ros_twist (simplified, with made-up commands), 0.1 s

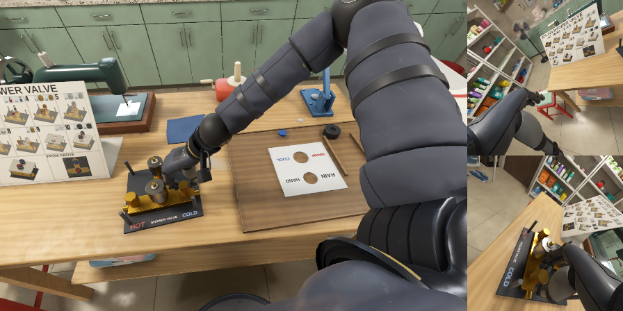R 469 -78 81, 0 0 -100, 52 86 0, 27, tips 15 23 125, 23 65 125, 6 64 126, -10 40 66, -21 39 60. L 291 466 314, 0 0 -100, -98 -18 0, 96, tips 15 12 123, 21 -106 124, 4 -106 125, -13 -107 122, -28 -104 102. Base. Head -30 50. Camera 117 -39 594, 56 -32 -77, -50 -87 0

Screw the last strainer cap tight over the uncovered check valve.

right_twist: {linear: {x: -0.005, y: -0.001, z: -0.004}, angular: {x: -0.04, y: 0.02, z: -0.62}}
right_gripper: {position: 0.025}
right_thumb: {thumb_x: 0.000, thumb_y: 0.000, thumb_z: 0.000}
right_index: {index_x: 0.000, index_y: -0.016, index_z: 0.001}
right_middle: {middle_x: 0.000, middle_y: 0.000, middle_z: 0.000}
right_ring: {ring_x: 0.000, ring_y: 0.000, ring_z: 0.000}
right_little: {little_x: 0.000, little_y: 0.000, little_z: 0.000}
left_twist: {linear: {x: 0.000, y: 0.000, z: 0.000}, angular: {x: 0.00, y: 0.00, z: 0.00}}
left_gripper: {position: 0.096}
left_thumb: {thumb_x: 0.000, thumb_y: 0.000, thumb_z: 0.000}
left_index: {index_x: 0.000, index_y: 0.000, index_z: 0.000}
left_middle: {middle_x: 0.000, middle_y: 0.000, middle_z: 0.000}
left_ring: {ring_x: 0.000, ring_y: 0.000, ring_z: 0.000}
left_little: {little_x: 0.000, little_y: 0.000, little_z: 0.000}
cmd_vel: {linear: {x: 0.000, y: 0.000}, angular: {z: 0.00}}
head: {pan: 0.00, tilt: 0.00}
